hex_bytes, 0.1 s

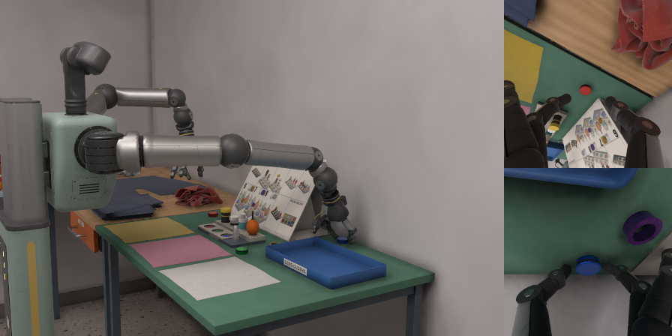R 302 546 1853, 30 90 31, -67 -3 75, 48, tips 0 -35 145, 23 102 129, 0 31 146, -23 103 129. L -227 410 2258, 19 97 -12, 57 -1 82, 51, tips 0 35 145, 23 -102 129, 0 -34 147, -23 -102 129. Base. Camera 566, 0 17 99, 100 0 0

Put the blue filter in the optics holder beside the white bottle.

800800800800800800C5C8008128018008008008007F380080080080080080080080080080095A800800800800800800800800800800800800800800800
